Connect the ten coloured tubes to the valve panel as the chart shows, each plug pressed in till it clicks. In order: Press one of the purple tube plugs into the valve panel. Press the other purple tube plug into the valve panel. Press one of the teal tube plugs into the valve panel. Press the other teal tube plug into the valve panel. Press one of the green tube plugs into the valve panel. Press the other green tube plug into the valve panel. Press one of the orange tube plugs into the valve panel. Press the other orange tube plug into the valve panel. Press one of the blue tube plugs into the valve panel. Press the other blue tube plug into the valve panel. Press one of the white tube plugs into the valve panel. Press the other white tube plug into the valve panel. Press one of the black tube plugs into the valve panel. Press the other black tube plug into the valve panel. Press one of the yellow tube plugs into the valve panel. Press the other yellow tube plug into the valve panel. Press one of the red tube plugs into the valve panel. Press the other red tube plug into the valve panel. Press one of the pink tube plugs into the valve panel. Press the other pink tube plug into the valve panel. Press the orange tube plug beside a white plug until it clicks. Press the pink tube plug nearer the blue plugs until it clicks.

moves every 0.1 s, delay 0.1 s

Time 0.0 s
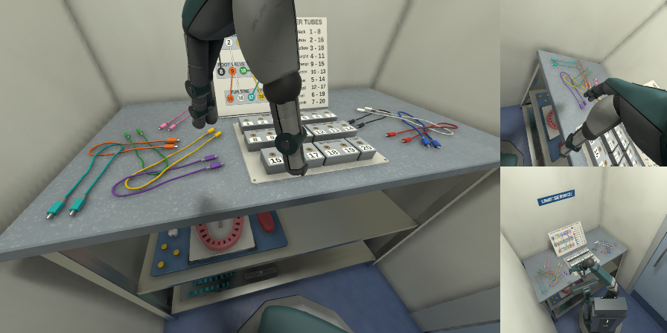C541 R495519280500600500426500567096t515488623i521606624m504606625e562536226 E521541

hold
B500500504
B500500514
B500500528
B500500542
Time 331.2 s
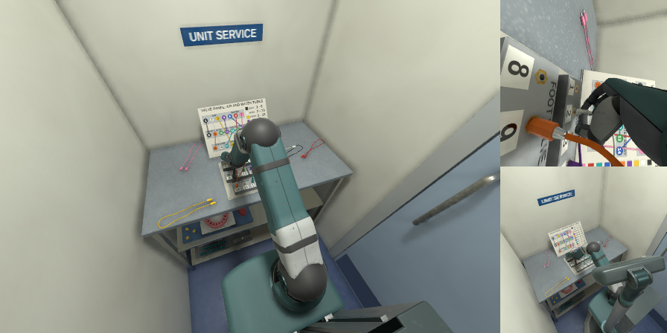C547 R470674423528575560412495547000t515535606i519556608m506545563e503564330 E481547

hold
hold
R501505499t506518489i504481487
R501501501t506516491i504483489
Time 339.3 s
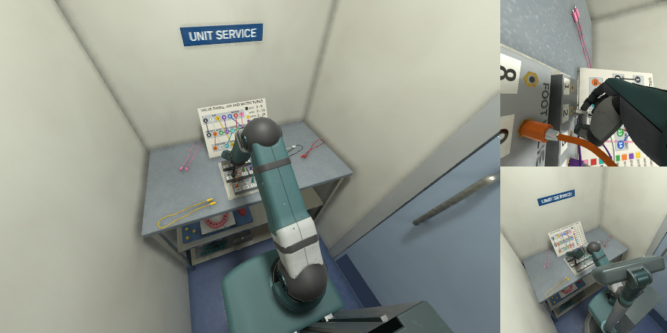C547 R471673423526578556415492551001t516534606i519556609m506544565e504563329 E481547

Ri501492496
Rm500500499
hold
hold
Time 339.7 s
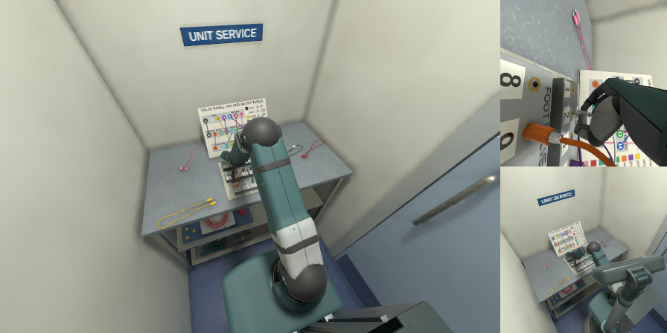C547 R470672421526578556414491551001t515535606i518556610m506545563e504562329 E481547

Rt503513493i503487492m500500501
R499502498t504519487i505481486
R499503498t504522485i505478484
R500504498t504523484
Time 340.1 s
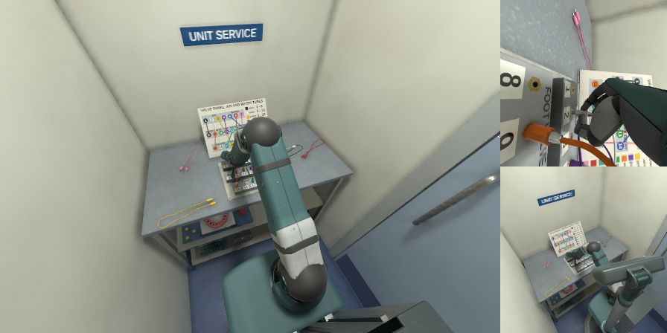C547 R470672421526578556414491551001t515535606i518556609m506545564e504562329 E481547

R500506498i505477483m500500499
R500507498
R500509497t505522485
R501510497
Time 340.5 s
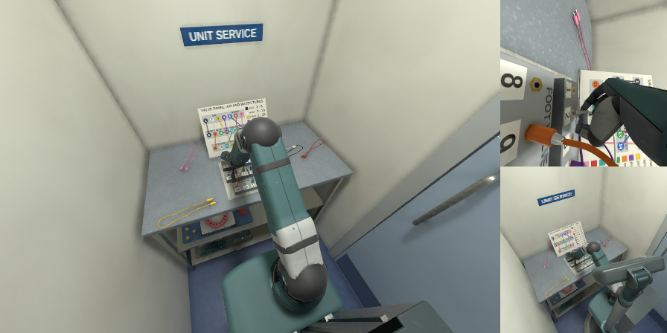C547 R470673421525578557414491551000t514536606i518557610m506545563e504563329 E481547

R501511497
R501512498
Rt507521487i506476481
hold
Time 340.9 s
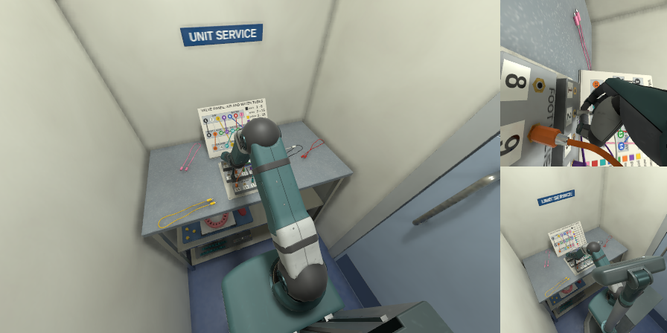C547 R470674422525578557414490551000t513536605i518557610m506545563e503563330 E481547

hold
R501505498
R501498498
R501492498
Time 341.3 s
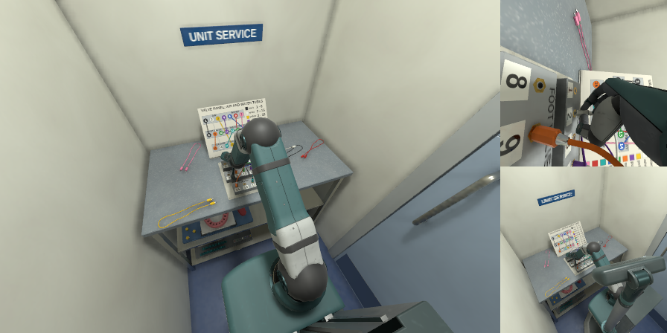C547 R470674421525578557414491551000t514536606i518557610m506545563e504563330 E481547

R501487498
R500489498
Rt505520487i505479484
Rt504517489i504482487m500500499
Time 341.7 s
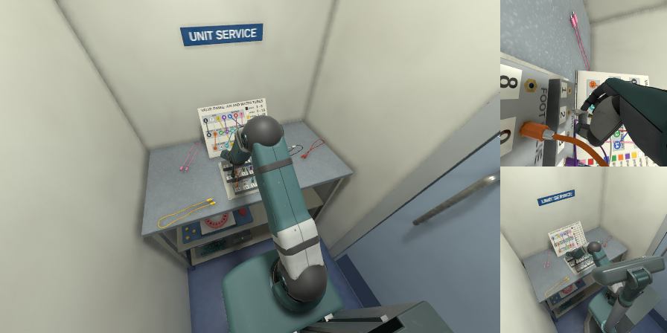C547 R470670421526578556414491551000t516535606i518556610m506545563e504560328 E481547

Rt503513493i503486491m500501498
Rt502511494i502488492
R500501501t502509495i502489493m500500499
R501504503t502508496i501491494m500499501
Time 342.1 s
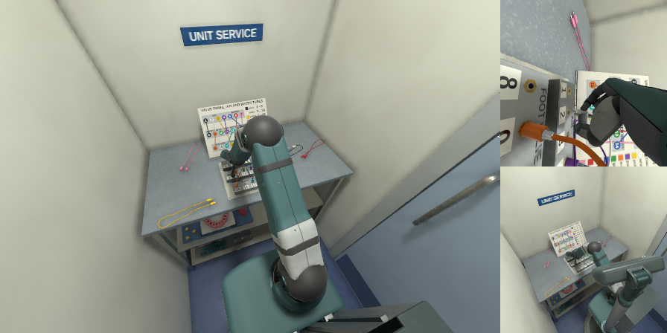C547 R470670420526579556414492551001t516535607i520556610m506546561e505560327 E481547

R502506502t501506496i497493495
R500504492500499500500t502506497i499493496
R497501483500498500500t502505497i499494496
R494499487500498500500
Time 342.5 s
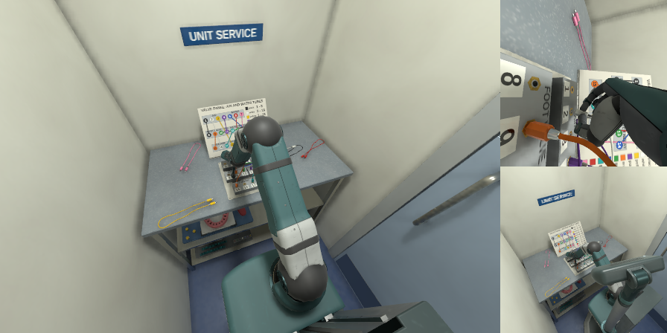C547 R471672420526579556414492551001t516535606i519556610m506545562e504561328 E481547

R492500500i500494497m500500501
R491501515t501505498i501495497
R491501523t500504498m500500502
R493500525
